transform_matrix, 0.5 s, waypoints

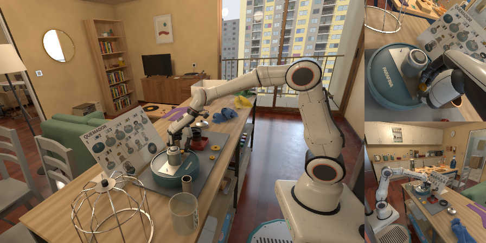R 647 -127 913, -2 4 -100, 95 32 -1, 21, tips 21 42 176, 34 84 178, 9 85 177, -14 57 93, -30 55 84. Camera 455 656 1426, 20 -89 -40, -98 -18 -8
matrix: -0.321 0.947 -0.021 0.647 0.946 0.322 0.045 -0.127 0.049 -0.006 -0.999 0.913; gripper: 0.021; thumb: 0.021 0.042 0.176; index: 0.034 0.084 0.178; middle: 0.009 0.085 0.177; ring: -0.014 0.057 0.093; little: -0.030 0.055 0.084

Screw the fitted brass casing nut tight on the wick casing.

matrix: -0.317 0.948 -0.022 0.647 0.947 0.317 0.045 -0.127 0.050 -0.006 -0.999 0.913; gripper: 0.003; thumb: 0.022 0.053 0.174; index: 0.033 0.076 0.176; middle: 0.009 0.078 0.175; ring: -0.014 0.057 0.085; little: -0.029 0.057 0.077
